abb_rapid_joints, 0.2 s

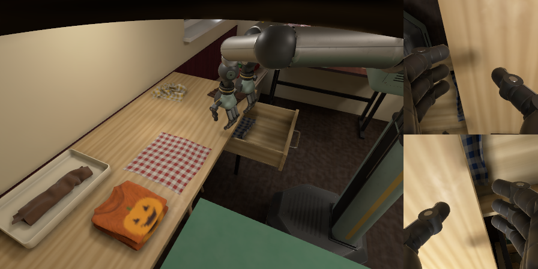R joints 88 5 -107 76 -73 0 -6, 545 11 863, 3 0 -100, -98 20 -3, 47, tips 0 -33 145, 23 32 147, 0 32 147, -23 32 147. L joints 91 29 -110 86 -69 0 -45, 580 173 868, 4 -1 -100, 98 -20 4, 47, tips 0 33 145, 23 -31 147, 0 -32 147, -23 -32 147. Torso joints 764. Base. Camera 326 924 1446, 33 -70 -64, -90 -43 1
T_ROB_R: MoveAbsJ [87.8,4.7,-106.7,76.5,-72.8,0.0,-6.2], vmax, fine, tool0;
T_ROB_R: g_MoveTo 47.0;
T_ROB_R: Set_thumb [0.0,-33.1,144.8];
T_ROB_R: Set_index [23.0,31.6,146.8];
T_ROB_R: Set_middle [0.0,31.6,146.8];
T_ROB_R: Set_ring [-23.0,31.6,146.8];
T_ROB_L: MoveAbsJ [90.6,28.9,-109.6,85.6,-69.1,0.1,-44.6], vmax, fine, tool0;
T_ROB_L: g_MoveTo 47.2;
T_ROB_L: Set_thumb [0.0,33.1,144.7];
T_ROB_L: Set_index [23.0,-31.5,146.7];
T_ROB_L: Set_middle [0.0,-31.8,146.6];
T_ROB_L: Set_ring [-23.0,-31.8,146.8];
Set_torso [764.4];
Set_base [0.0,0.0,0.0];

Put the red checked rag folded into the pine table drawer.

T_ROB_R: MoveAbsJ [89.7,1.0,-110.5,71.5,-70.3,5.3,-5.5], vmax, fine, tool0;
T_ROB_R: g_MoveTo 49.5;
T_ROB_R: Set_thumb [0.0,-34.7,144.8];
T_ROB_R: Set_index [23.0,33.1,146.8];
T_ROB_R: Set_middle [0.0,33.1,146.8];
T_ROB_R: Set_ring [-23.0,33.1,146.8];
T_ROB_L: MoveAbsJ [91.0,27.9,-110.8,80.2,-69.6,3.4,-50.2], vmax, fine, tool0;
T_ROB_L: g_MoveTo 49.6;
T_ROB_L: Set_thumb [0.0,33.5,144.7];
T_ROB_L: Set_index [23.0,-33.0,146.7];
T_ROB_L: Set_middle [0.0,-33.0,146.6];
T_ROB_L: Set_ring [-23.0,-33.0,146.8];
Set_torso [767.7];
Set_base [0.2,0.1,0.0];
